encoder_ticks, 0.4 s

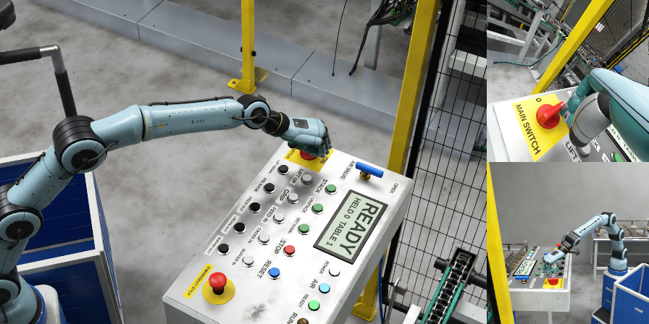R joints -97 27 12 63 -25 29 31, 165 904 981, 4 26 -97, 13 96 26, 0, tips 25 52 95, 21 51 146, 7 52 89, -12 48 79, -26 46 71. Camera 1471 388 2406, -67 16 -72, 25 97 -2
941,2361,2181,2762,1764,2382,2401,0,25,52,95,21,51,146,7,52,89,-12,48,79,-26,46,71

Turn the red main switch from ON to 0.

947,2398,2155,2737,1921,2366,2201,0,25,52,96,20,59,148,7,52,88,-12,47,79,-26,46,71
